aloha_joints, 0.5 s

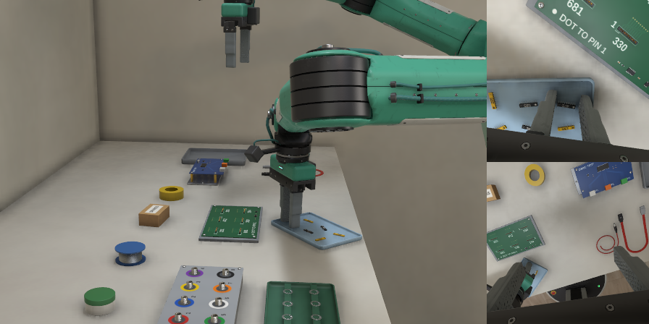R joints 114 16 -98 68 -68 97 -128, 673 -62 1110, 0 0 -100, 0 -100 0, 110. L joints 94 35 -107 112 87 -76 -67, 514 125 818, 0 1 -100, 58 -81 0, 28. Torso joints 548. Camera 328 1262 1231, 23 -94 -25, -97 -24 1
[1.634, 0.619, -1.865, 1.957, 1.511, -1.319, -1.177, 0.26, 1.993, 0.273, -1.713, 1.184, -1.187, 1.701, -2.234, 1.00, 0.548]

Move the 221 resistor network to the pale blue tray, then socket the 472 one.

[1.632, 0.619, -1.866, 1.957, 1.509, -1.317, -1.178, 0.19, 1.994, 0.273, -1.713, 1.185, -1.187, 1.701, -2.234, 1.00, 0.548]
